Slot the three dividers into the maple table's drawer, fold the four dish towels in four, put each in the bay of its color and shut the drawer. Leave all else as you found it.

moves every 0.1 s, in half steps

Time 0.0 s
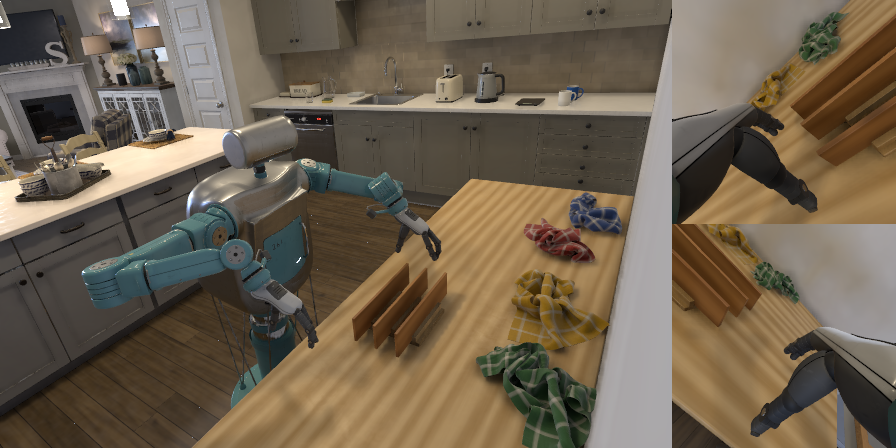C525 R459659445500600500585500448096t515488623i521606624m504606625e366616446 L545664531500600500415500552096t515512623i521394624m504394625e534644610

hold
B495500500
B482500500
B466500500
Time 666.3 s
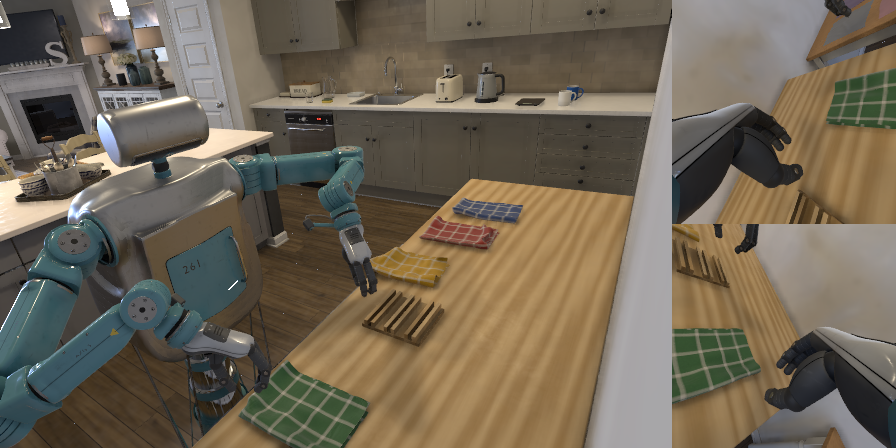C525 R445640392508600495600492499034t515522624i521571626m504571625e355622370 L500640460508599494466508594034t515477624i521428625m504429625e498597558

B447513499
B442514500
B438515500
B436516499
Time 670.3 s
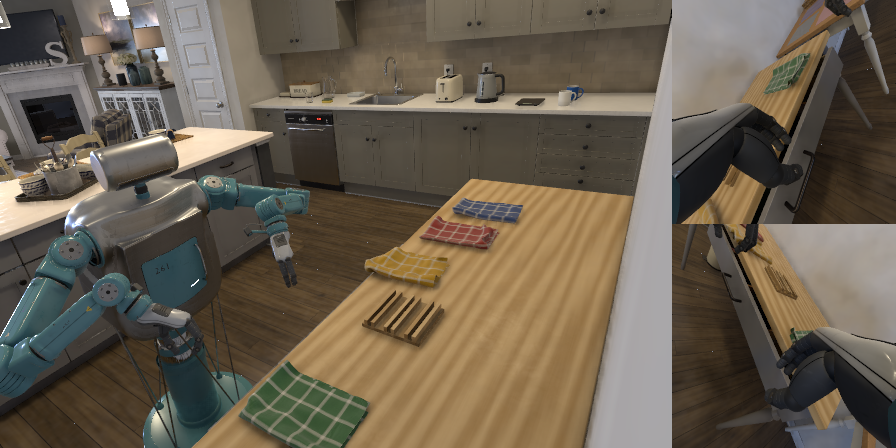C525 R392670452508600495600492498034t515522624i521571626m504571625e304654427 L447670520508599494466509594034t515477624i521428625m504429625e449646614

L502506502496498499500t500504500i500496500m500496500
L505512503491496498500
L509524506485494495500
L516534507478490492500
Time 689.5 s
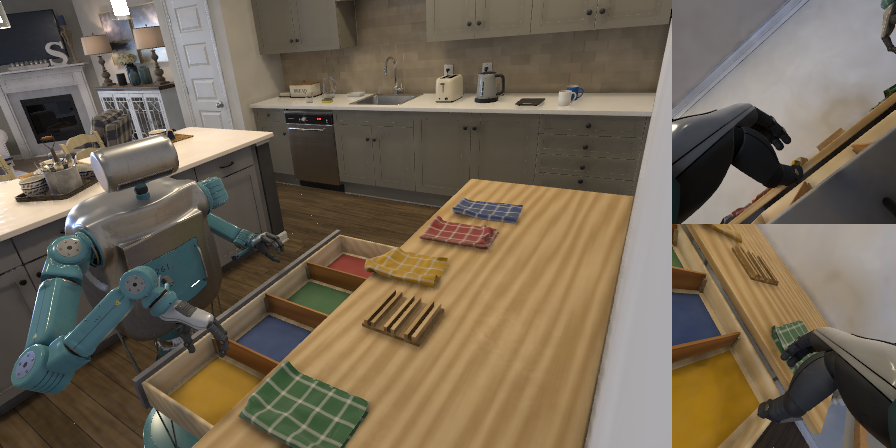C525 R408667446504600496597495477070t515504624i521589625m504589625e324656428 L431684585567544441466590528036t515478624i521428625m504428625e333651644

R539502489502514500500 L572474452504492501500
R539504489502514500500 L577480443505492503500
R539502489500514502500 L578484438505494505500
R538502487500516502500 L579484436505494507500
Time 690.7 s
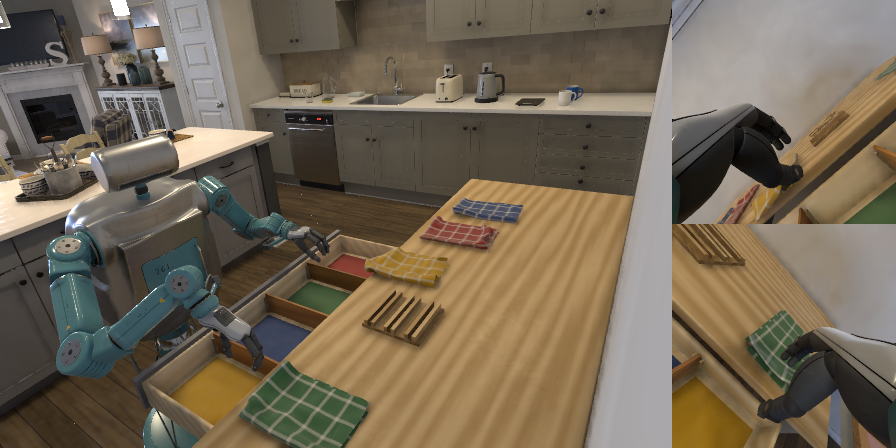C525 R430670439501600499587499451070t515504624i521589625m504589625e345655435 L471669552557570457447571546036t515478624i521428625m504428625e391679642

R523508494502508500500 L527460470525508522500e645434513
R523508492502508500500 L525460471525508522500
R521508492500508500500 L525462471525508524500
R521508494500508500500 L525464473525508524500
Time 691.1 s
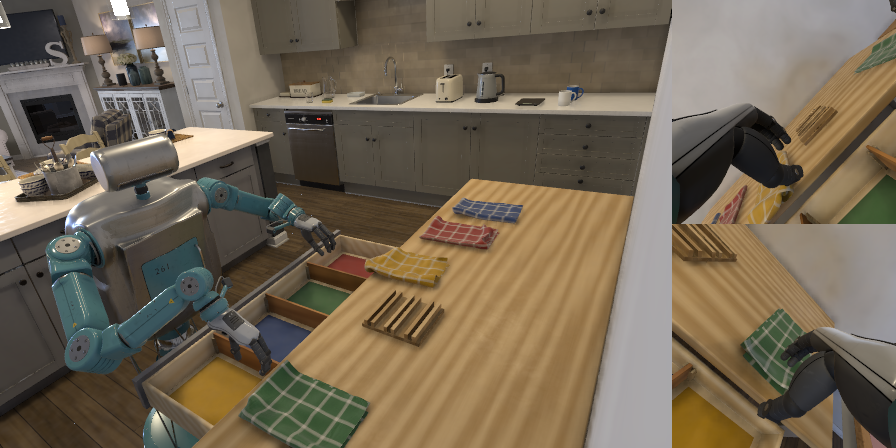C525 R435672438500600500584500445070t515504624i521589625m504589625e349654437 L476662546542585469440552561036t515478624i521428625m504428625e421665641

R519506492500508500500 L524464475522508520500
R515504495500506500500 L517470483515506515500
R509502496500504500500 L510480488510504510500
R504502499 L505490493
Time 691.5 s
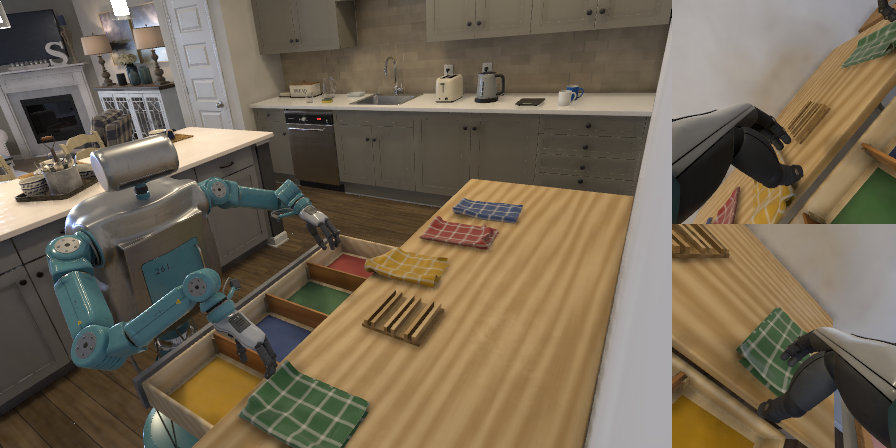C525 R438673437500600500582500442070t515504624i521589625m504589625e352653439 L479657543532592478437538568036t515478624i521428625m504428625e435655635

hold
hold
hold
R504504497
R505510495
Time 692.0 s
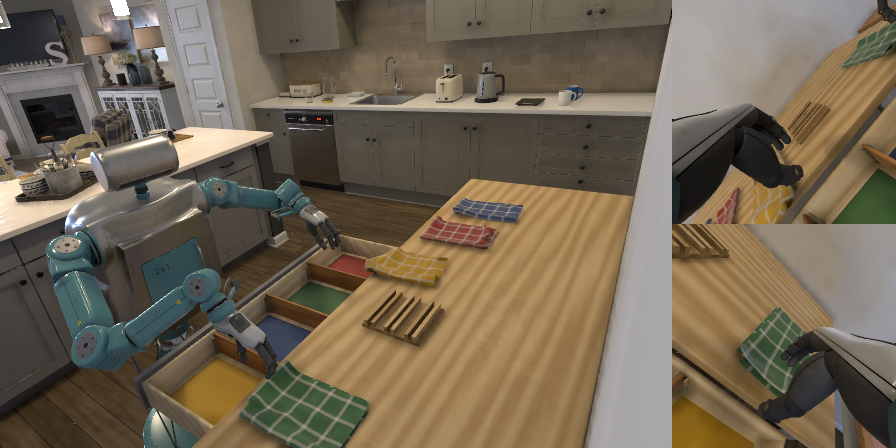C525 R438673436500600500582500442070t515504624i521589625m504589625e352654439 L479657543532592478438538568036t515478624i521428625m504428625e436654634

R509520494
R511530492
R511532494
R507530495
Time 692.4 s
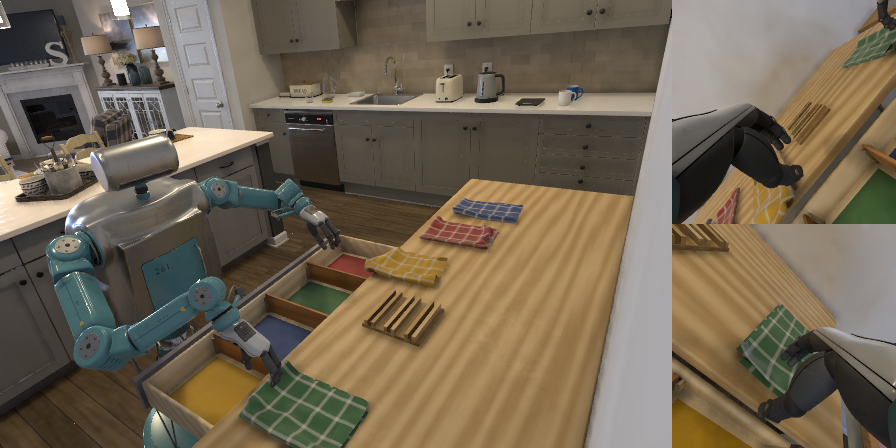C525 R440678435500600500582500442070t515504624i521589625m504589625e352655440 L479657543532592478438538568036t515478624i521428625m504428625e435655634

R504528497
R500524500
R500518500
R500512500
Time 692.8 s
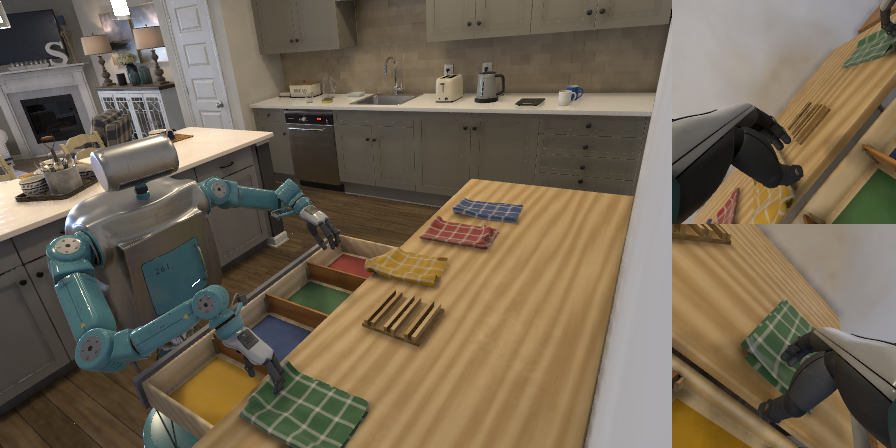C525 R441683435500600500582500442070t515504624i521589625m504589625e351657441 L479657543532592477438538568036t515478624i521428625m504428625e435655634

hold
hold
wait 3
R500500498
hold
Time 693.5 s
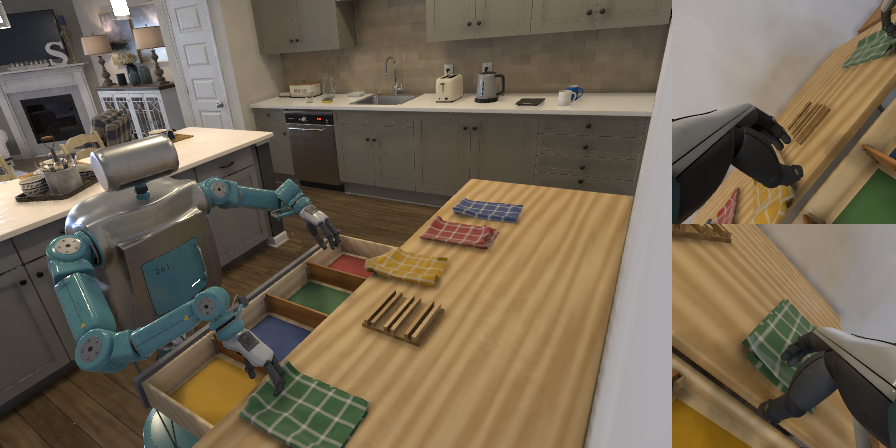C525 R441684435500600500582500442070t515504624i521589625m504589625e351658441 L479657543532592477438538568036t515478624i521428625m504428625e435655634

hold
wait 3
R500502500
hold
R500502500
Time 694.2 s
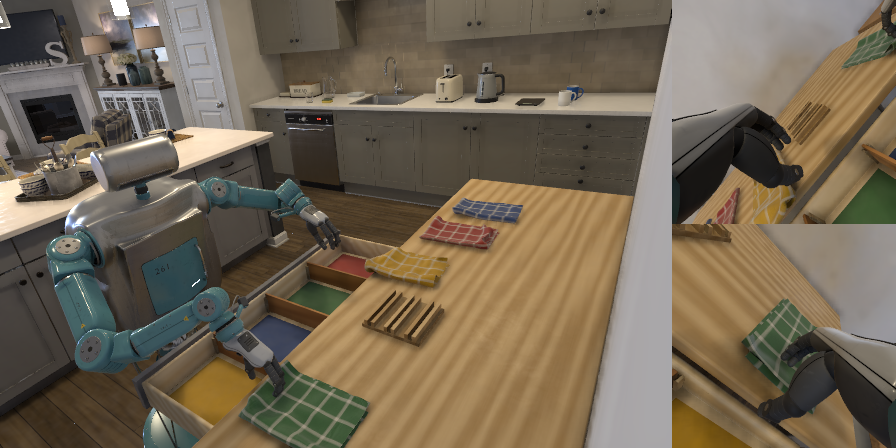C525 R441684435500600500582500442070t515504624i521589625m504589625e351658441 L479657543532592478438538568036t515478624i521428625m504428625e435655634

R500502500
hold
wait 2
R500502500
R496502503
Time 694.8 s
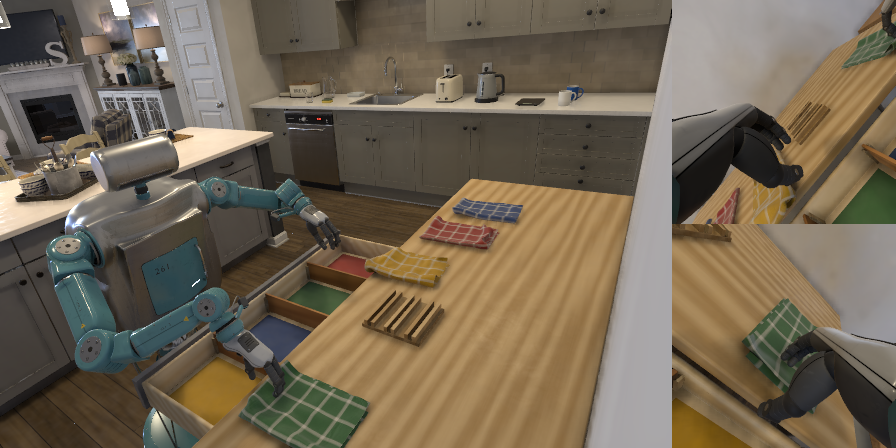C525 R441685435500600500582500442070t515504624i521589625m504589625e351658441 L479657543532592477438538568036t515478624i521428625m504428625e435655634

R491502506
R486502511500500498500
R482504514
R479506516497500496500
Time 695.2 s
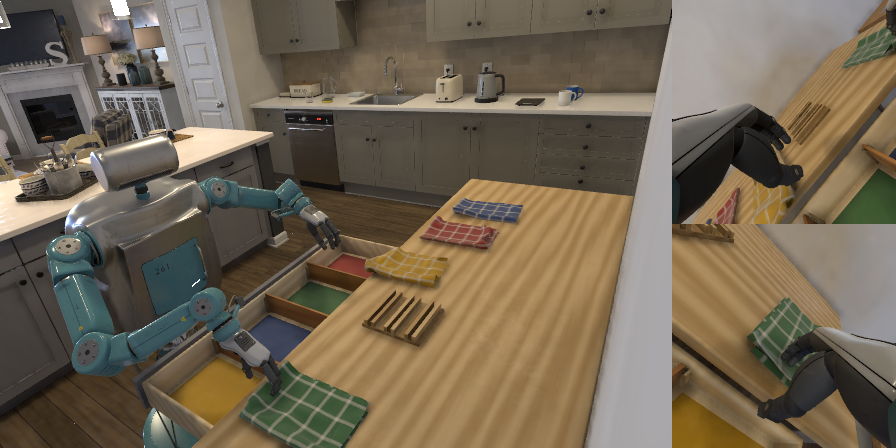C525 R438685437501600500582499442070t515504624i521589625m504589625e348660440 L479657543532592477438538568036t515478624i521428625m504428625e435655634

R478506514495500495500
R476508515494500491500
R479508516494500489500
R479508516492500489500
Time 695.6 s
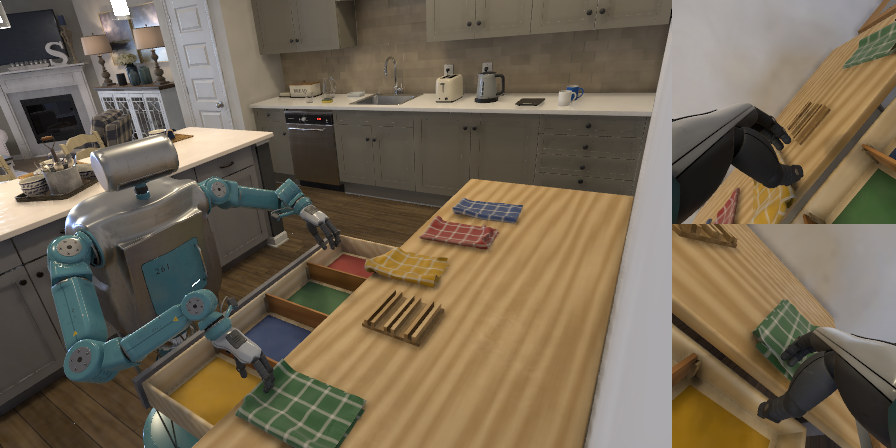C525 R433687440508600495581491442070t515504624i521590625m504589625e342664439 L479657543532592477438538568036t515478624i521428625m504428625e435655634

R480508514490500488500
R482508512489500486500
R486506511489500484500
R489506508488500482500
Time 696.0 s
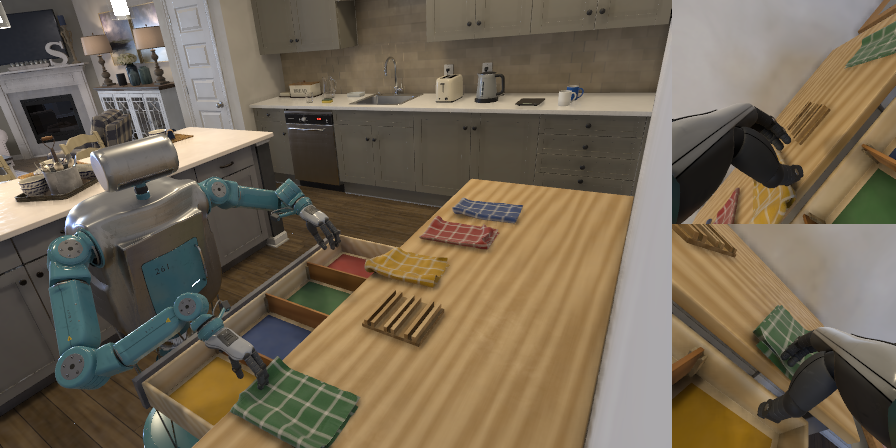C525 R430688442518598487580478444070t515504624i521590625m504589625e335668439 L479657543532592477438538568036t515478624i521428625m504428625e435655634

R491508508488500482500
R491508506489500484500
R491508504491500485500
R494504503494500491500
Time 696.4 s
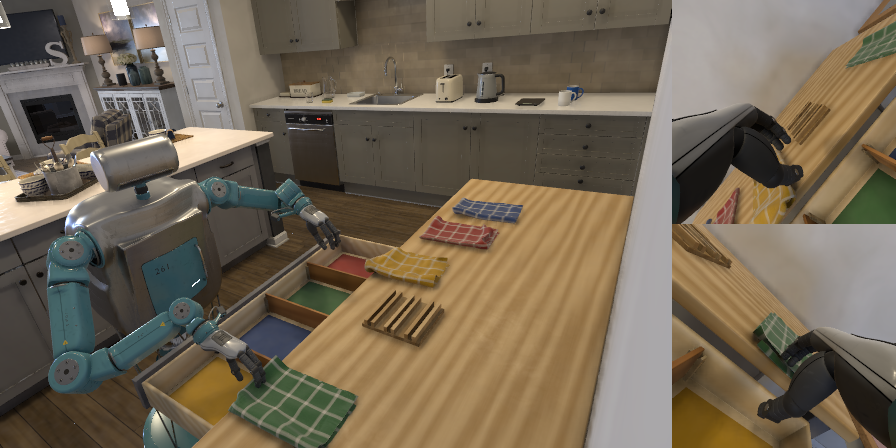C525 R429689443530593479576464446070t515504624i521590625m504589625e329672440 L479657543532592477438538568036t515478624i521428625m504428625e435655634

R498502502495500495500
hold
hold
hold
hold
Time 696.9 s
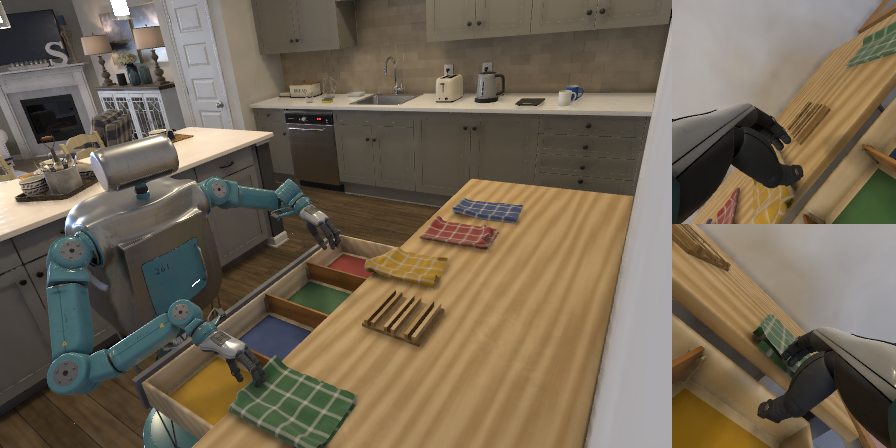C525 R428690443532592477575461447070t515504624i521590625m504589625e328673441 L479657543532592478438538568036t515478624i521428625m504428625e435655634

R500496500
R500492498
R502486498
R505484495
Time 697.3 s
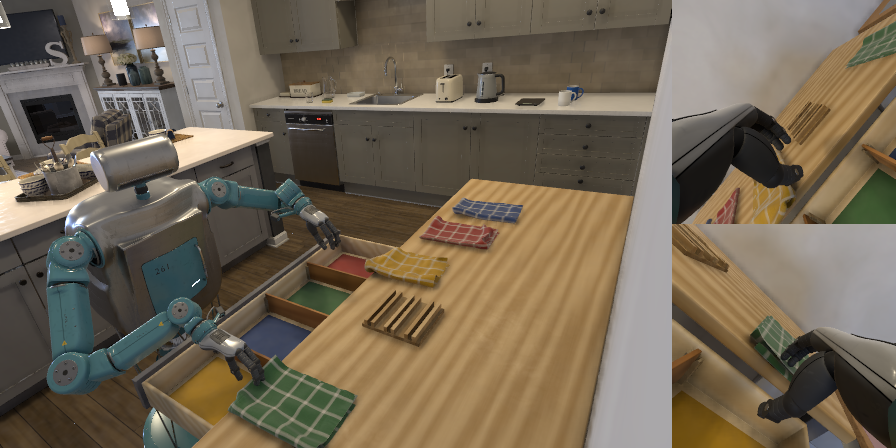C525 R429687443532592477575461447070t515504624i521590625m504589625e329672441 L479657543532592477438538568036t515478624i521428625m504428625e435655634

R511484494
R514488489
R518494486
R518502488
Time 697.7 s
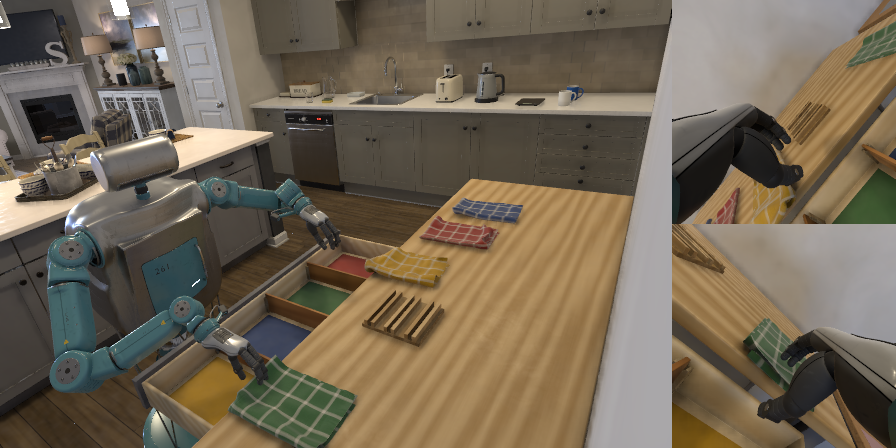C525 R432686441532592477575461447070t515504624i521590625m504589625e331671440 L479657543532592478438538568036t515478624i521428625m504428625e435655634

R517508491
R511512492
R505518495
R502522498
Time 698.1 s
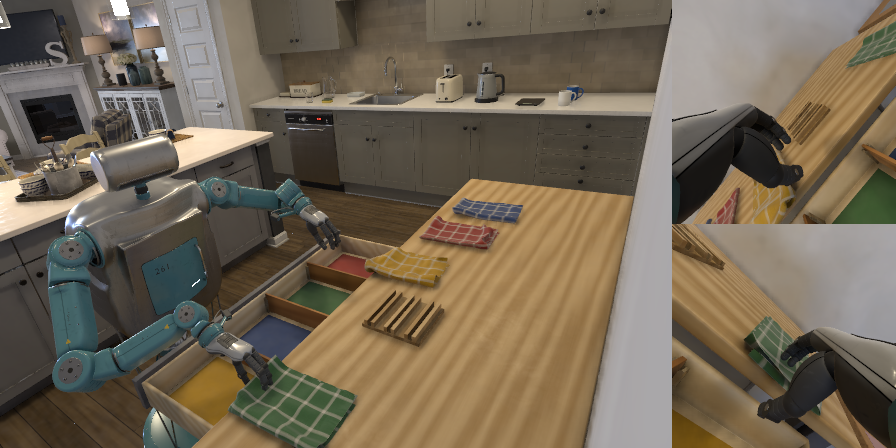C525 R434689439532592477575461447070t515504624i521590625m504589625e332671441 L479657543532592478438538568036t515478624i521428625m504428625e435655634

R502518500
R500510500
R500504500
R500502500
hold
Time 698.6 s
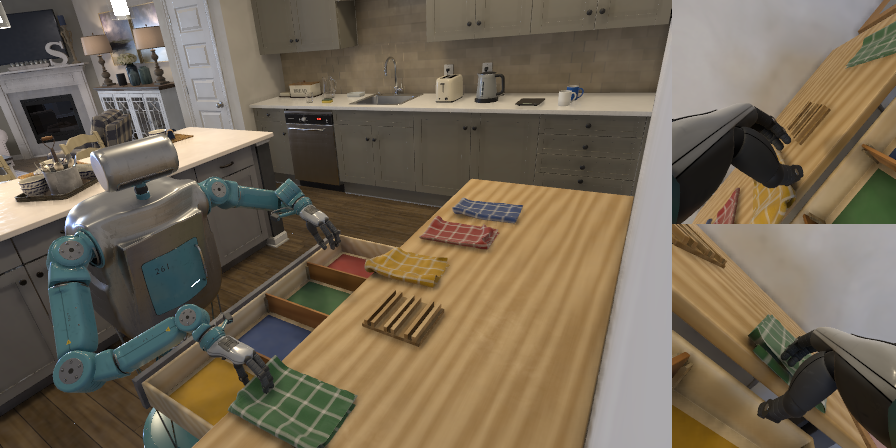C525 R434690439532592477575461447070t515504624i521590625m504589625e332672442 L479657543532592477438538568036t515478624i521428625m504428625e435655634

hold
hold
hold
R500504500
hold
Rm500500501
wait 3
R498504500500500500500
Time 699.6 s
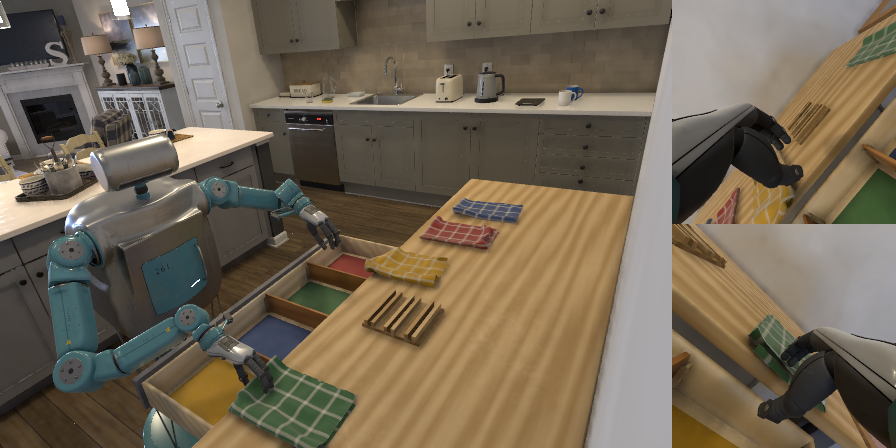C525 R434691439532592477575460447071t515504624i521590625m504590626e332672442 L479657543532592477438538568036t515478624i521428625m504428625e435655634

R494506503500500498500
R489506508497500494500
R485506509495500493500m500498500
R485506509494500491500
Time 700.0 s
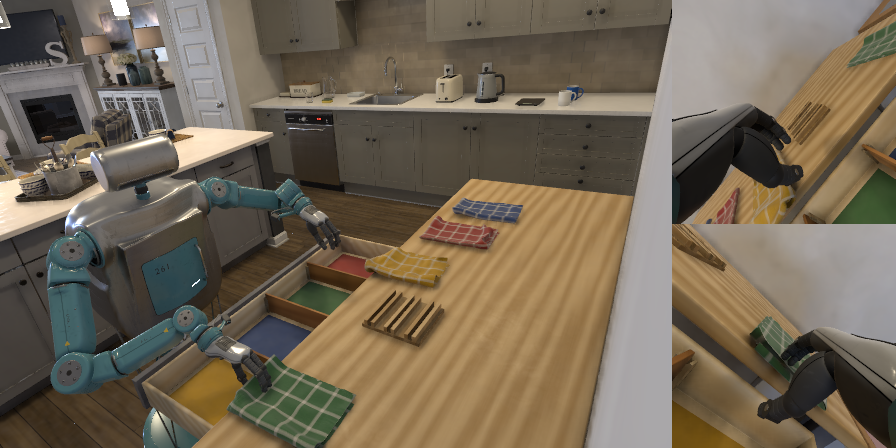C525 R432691441536590475573456448072t515504624i521590625m504591626e329674442 L479657543532592477438538568036t515478624i521428625m504428625e435655634

R487506509492500489500m500497499
R489506508491500487500
R493506505491500485500m500497499
R494506503489500484500m500498500
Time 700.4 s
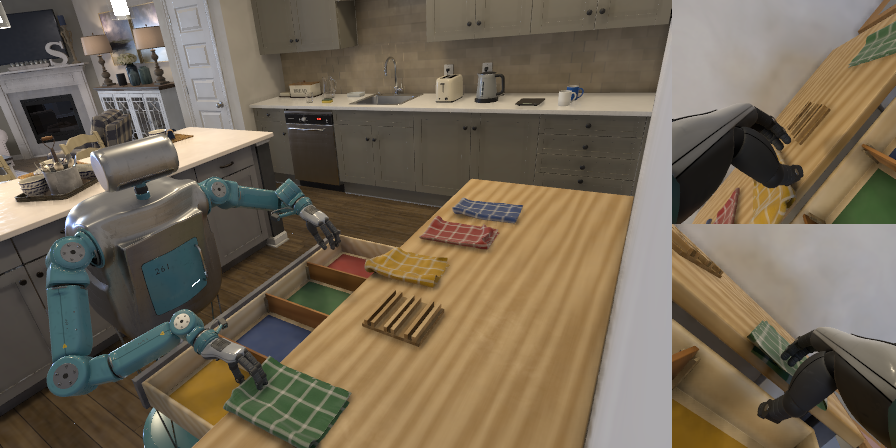C525 R430692442544584469569446451071t515504624i521590625m504589625e324677444 L479657543532592477438538568036t515478624i521428625m504428625e435655634

R494508503489500484500m500499500
R496508503489500484500m500500501
R496506503489500484500m500501500
R496506503489500486500
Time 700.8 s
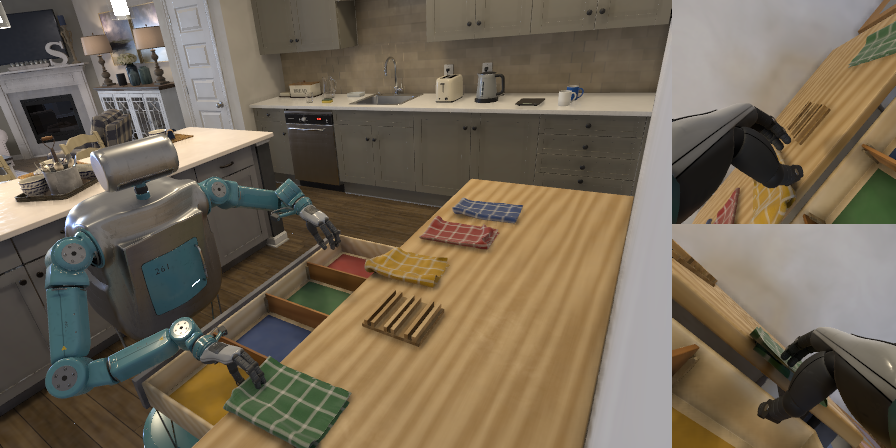C525 R430693442553576462562435456070t515504624i521590625m504589625e320681447 L479657543532592477438538568036t515478624i521428625m504428625e435655634

R498506502491500487500
R498504500494500491500
R498502500495500495500
hold
